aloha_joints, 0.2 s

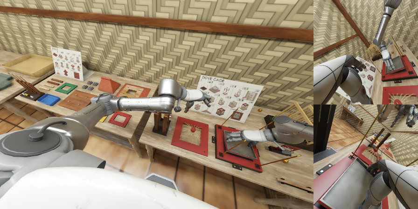R joints 55 72 -88 83 141 -48 -101, 525 -410 55, 0 6 -100, 1 100 6, 104, tips 8 -14 131, 26 121 131, 4 121 133, -11 113 131. L joints 46 33 -57 128 33 -59 32, 529 -78 291, 17 -30 -94, -46 82 -34, 104, tips 9 10 133, 25 -112 135, 6 -113 135, -11 -113 131. Torso joints 826. Base. Camera 130 22 740, 61 20 -77, 31 -95 0
[0.801, 0.582, -0.999, 2.230, 0.577, -1.021, 0.562, 1.00, 0.009, 0.010, 0.133, 0.025, -0.112, 0.135, 0.006, -0.113, 0.135, -0.011, -0.113, 0.131, 0.955, 1.248, -1.527, 1.454, 2.469, -0.841, -1.757, 1.00, 0.008, -0.014, 0.131, 0.026, 0.121, 0.131, 0.004, 0.121, 0.133, -0.011, 0.113, 0.131, 0.826, 0.000, 0.000, 0.000]

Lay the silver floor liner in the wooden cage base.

[0.801, 0.582, -0.999, 2.230, 0.577, -1.021, 0.562, 1.00, 0.009, 0.010, 0.133, 0.025, -0.112, 0.135, 0.007, -0.113, 0.135, -0.011, -0.113, 0.131, 0.946, 1.240, -1.523, 1.444, 2.468, -0.841, -1.763, 1.00, 0.006, -0.035, 0.120, 0.027, 0.133, 0.126, 0.004, 0.133, 0.129, -0.011, 0.113, 0.131, 0.826, 0.000, 0.000, 0.000]
